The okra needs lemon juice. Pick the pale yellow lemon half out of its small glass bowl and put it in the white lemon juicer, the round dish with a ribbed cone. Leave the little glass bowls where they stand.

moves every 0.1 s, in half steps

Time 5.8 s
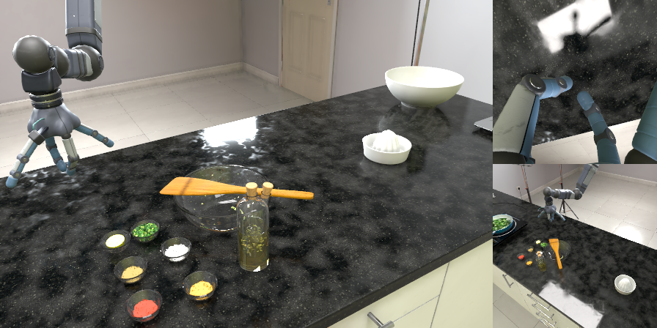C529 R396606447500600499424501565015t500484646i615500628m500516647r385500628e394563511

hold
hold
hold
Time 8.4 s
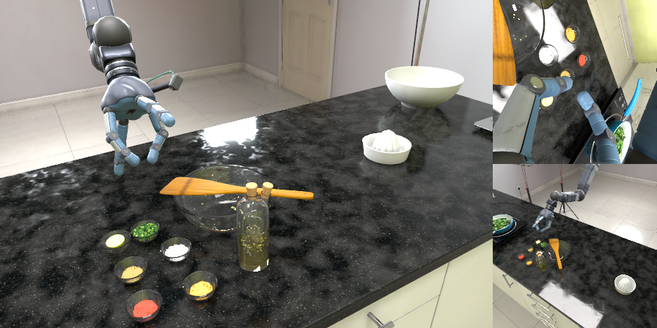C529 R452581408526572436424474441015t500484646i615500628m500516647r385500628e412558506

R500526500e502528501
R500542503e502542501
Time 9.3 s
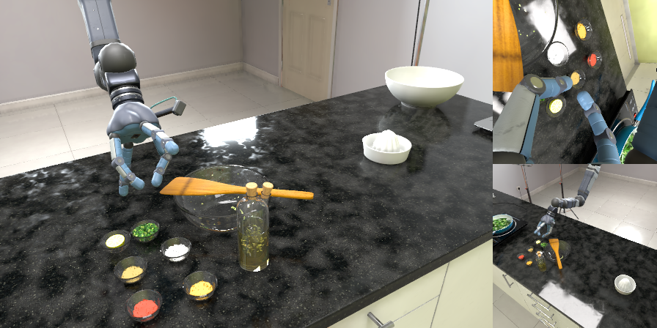C529 R452593408526572436424474441015t500484646i615500628m500516647r385500628e412570507

hold
hold
R500502483500502500500
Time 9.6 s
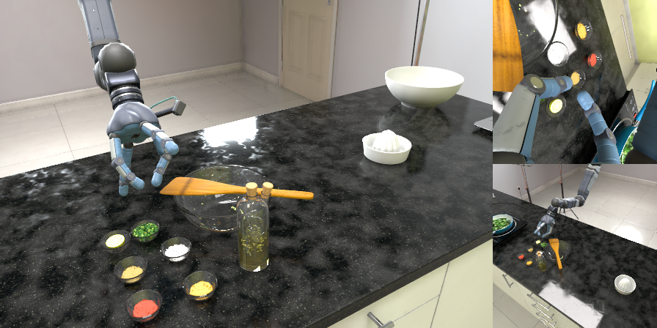C529 R452593407526572436424474441015t500484646i615500628m500516647r385500628e412570506

R502504462501504498500
R502506440501508496500
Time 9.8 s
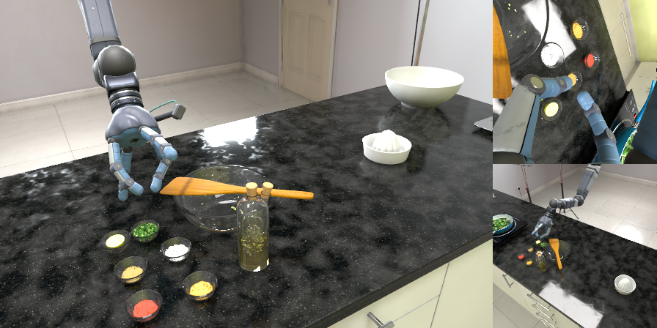C529 R452593402525572435422475442015t500484646i615500628m500516647r385500628e413568504

R499510426501510496500
R497516429501510496500
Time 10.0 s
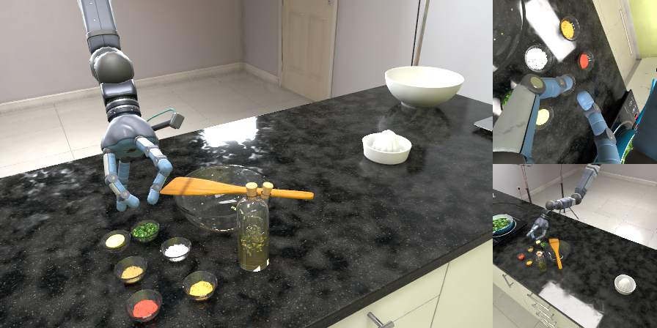C529 R452595394524572435420477445015t500484646i615500628m500516647r385500628e414563498

R495524442501508496500
R493530465501506498500
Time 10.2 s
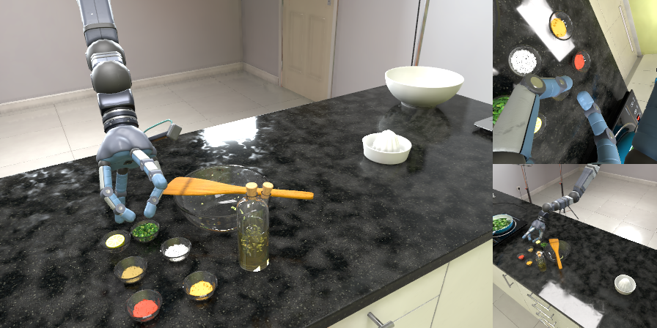C529 R451598388523572434418478447015t500484646i615500628m500516647r385500628e415557493

R496528482
R499524494
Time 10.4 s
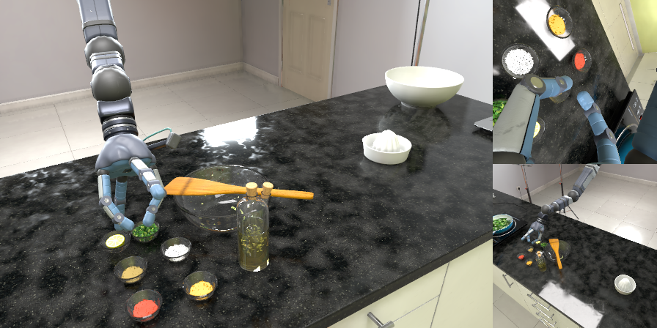C529 R451601387522572434418478448015t500484646i615500628m500516647r385500628e415555491

R498522499
R500516500
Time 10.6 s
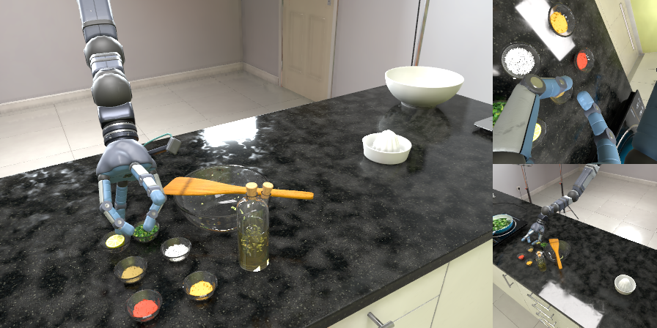C529 R451603387522572434418478448015t500484646i615500628m500516647r385500628e415555491

R500514500
R500512500
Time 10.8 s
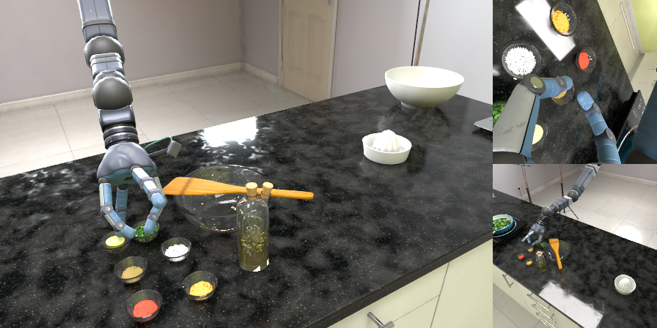C529 R451604387522572434418478448015t500484646i615500628m500516647r385500628e415554491

R498510499
R500510497500502500500
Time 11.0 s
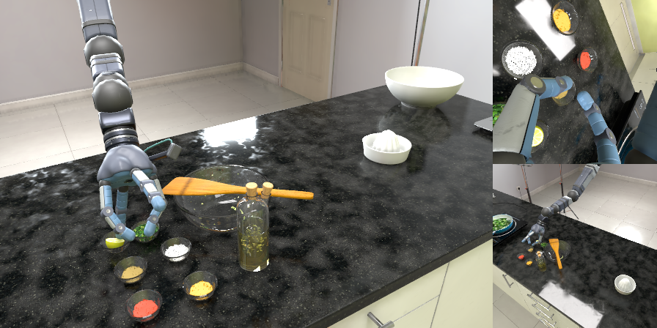C529 R451605387522572434418478448015t500484646i615500628m500516647r385500628e415554491

R498510496
R498510496
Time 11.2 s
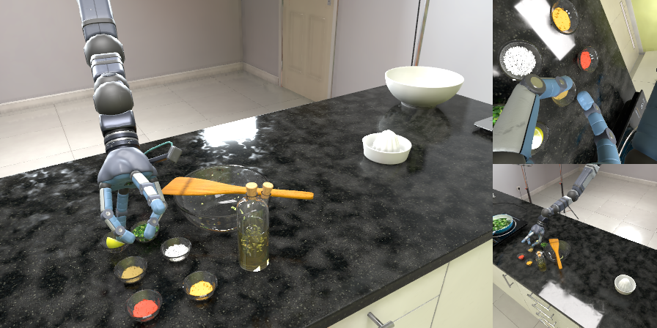C529 R450606386522572434417478449015t500484646i615500628m500516647r385500628e415553491

R495510494r501500501
R495508494
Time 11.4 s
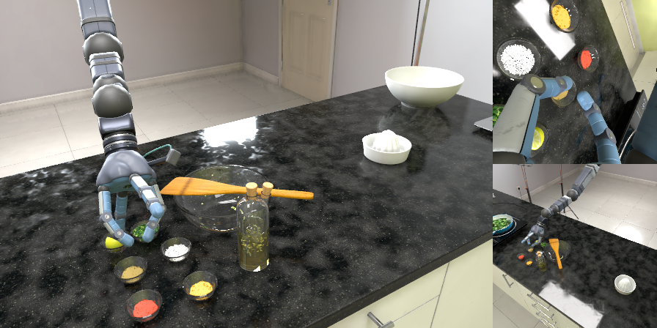C529 R450607385522572434417478448015t500484646i615500628m500516647r385500628e415552490

R495506494500502500500r501500500
R496504492r500500499
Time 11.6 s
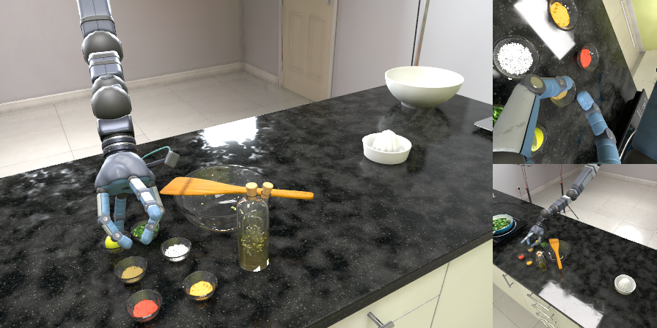C529 R449608385521572434417478449015t500485646i615500628m500516647r385500628e415551489

R496502492r501500500
R495502496498500499500r499500499
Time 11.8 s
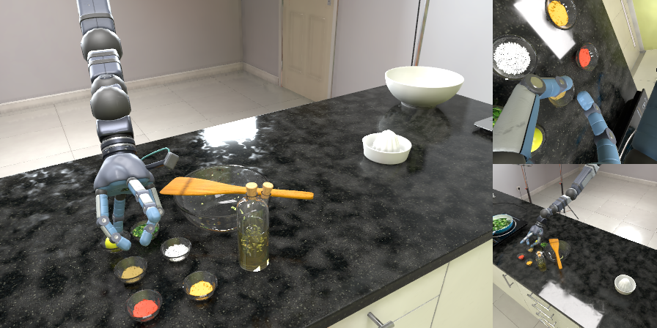C529 R449608384521572434417478449015t500485646i615500628m500516647r388500630e415550488

R498502499r496500497
R502500504r496500497
